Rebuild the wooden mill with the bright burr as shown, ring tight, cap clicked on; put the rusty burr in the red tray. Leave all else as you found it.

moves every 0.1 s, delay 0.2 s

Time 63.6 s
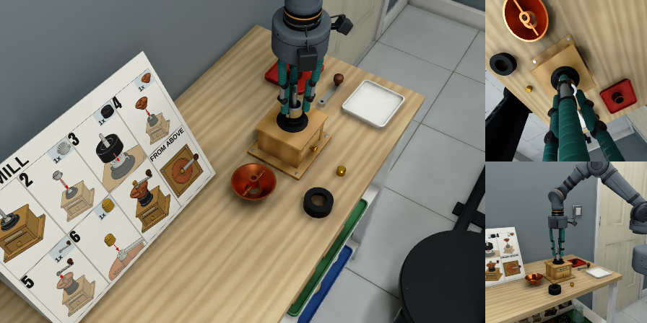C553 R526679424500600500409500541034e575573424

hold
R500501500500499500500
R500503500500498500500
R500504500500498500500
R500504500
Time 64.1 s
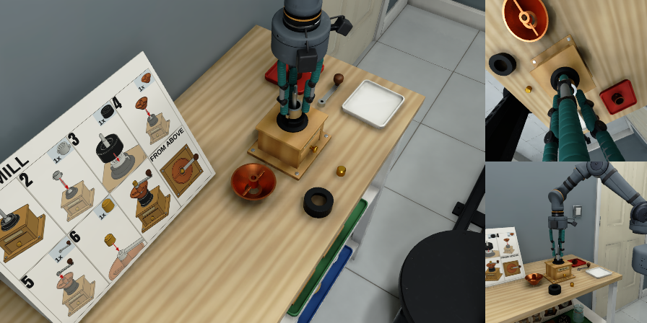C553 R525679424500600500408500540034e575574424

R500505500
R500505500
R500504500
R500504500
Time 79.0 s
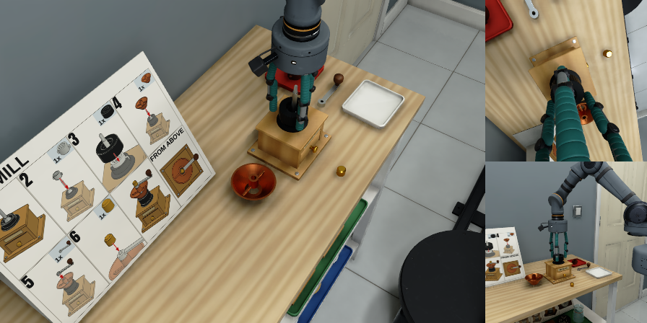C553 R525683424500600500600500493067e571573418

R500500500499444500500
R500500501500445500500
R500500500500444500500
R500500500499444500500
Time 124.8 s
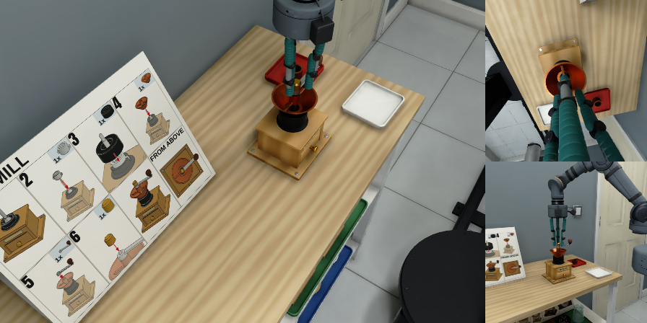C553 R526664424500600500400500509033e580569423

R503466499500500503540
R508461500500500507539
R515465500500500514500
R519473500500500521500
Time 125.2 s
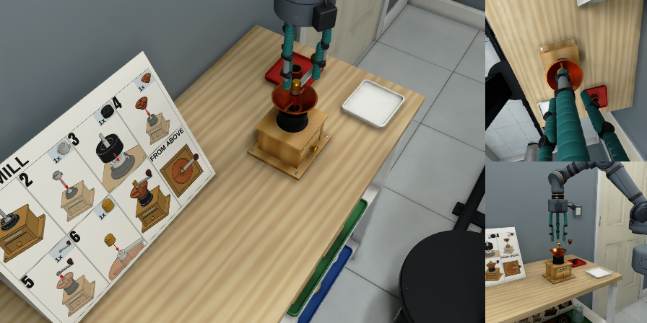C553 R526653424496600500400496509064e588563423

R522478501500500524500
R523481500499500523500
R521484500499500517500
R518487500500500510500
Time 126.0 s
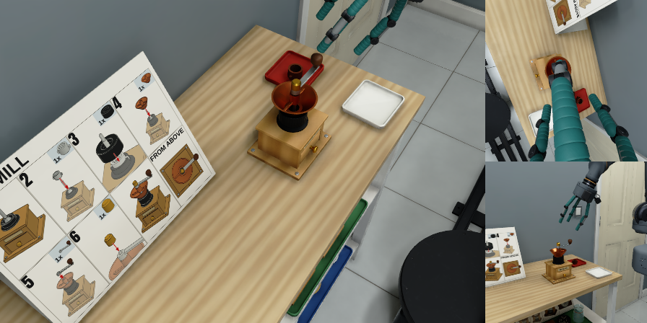C553 R541637424453588501412453509090e631553428

hold
hold
hold
hold
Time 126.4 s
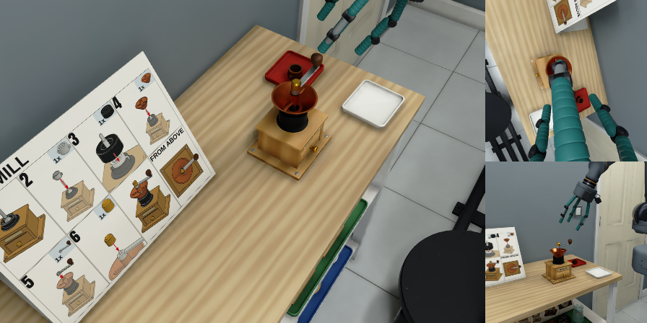C553 R541637424453588501412453509090e631553428

hold
hold
hold
hold
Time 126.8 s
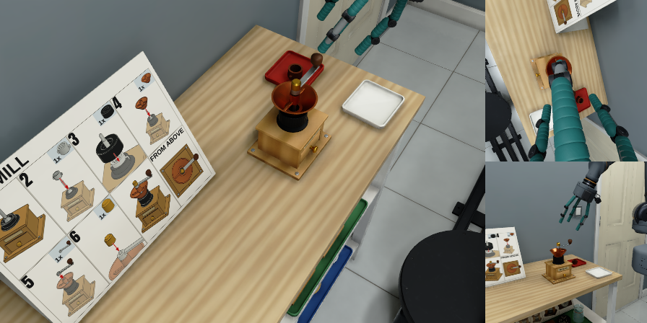C553 R541637424453588501412453509090e631553428

hold
hold
hold
hold
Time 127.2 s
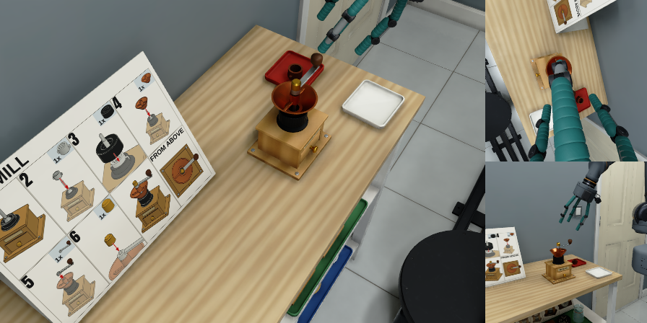C553 R541637424453588501412453509090e631553428

done
